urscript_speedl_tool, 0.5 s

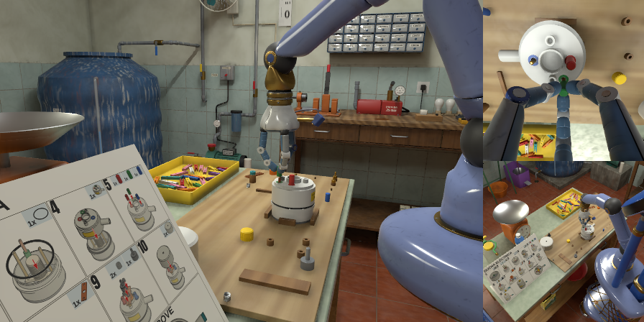R 94 226 846, 3 100 0, -75 3 -66, 8, tips 0 -12 145, 11 6 145, -10 5 145. Base. Camera 371, 0 25 97, 100 -1 0

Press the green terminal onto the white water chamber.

speedl(in_tool([0.000, 0.001, 0.024, 0.00, 0.00, 0.00]), a=5)
rq_move(255)
set_thumb([0.000, 0.000, 0.000])
set_index([0.000, 0.000, 0.000])
set_middle([0.000, 0.000, 0.000])
set_base([0.000, 0.000, 0.000])
